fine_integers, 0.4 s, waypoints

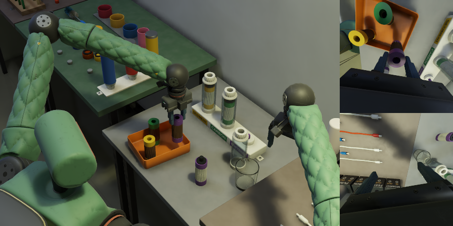R 592 -454 232, 0 0 -100, 0 100 0, 110. L 670 25 72, 0 0 -100, 94 -35 0, 44. Camera -467 -785 1292, 61 45 -65, 58 -81 -2
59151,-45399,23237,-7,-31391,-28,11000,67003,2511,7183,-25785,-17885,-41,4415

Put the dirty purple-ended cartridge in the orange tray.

59113,-45347,23285,-15,-31400,-6,11000,67016,2490,3117,-25793,-17886,-42,3129
